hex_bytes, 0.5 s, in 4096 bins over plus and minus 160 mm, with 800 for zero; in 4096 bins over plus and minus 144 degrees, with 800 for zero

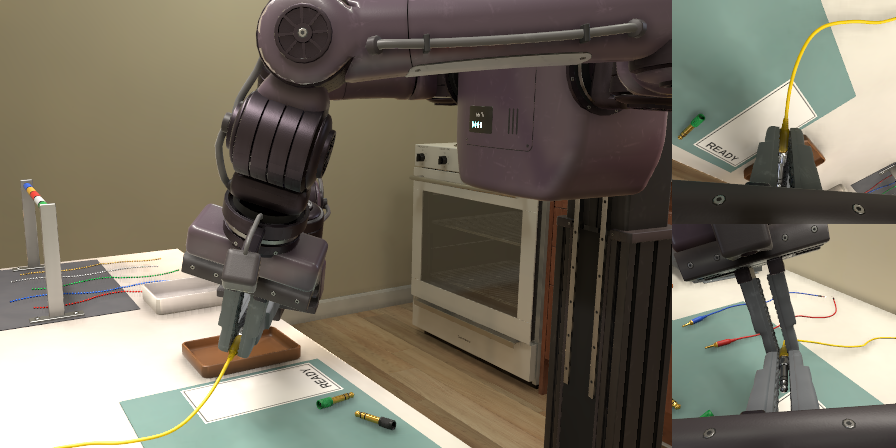R -88 220 608, -18 28 -94, -98 -14 15, 8. L -91 219 578, -24 90 36, -95 -29 10, 8. Camera 298, 0 19 98, 100 0 0

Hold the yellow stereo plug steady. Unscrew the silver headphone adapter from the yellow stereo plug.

8037FD7DD7FC7FC62BFFF800800800800800800FFF
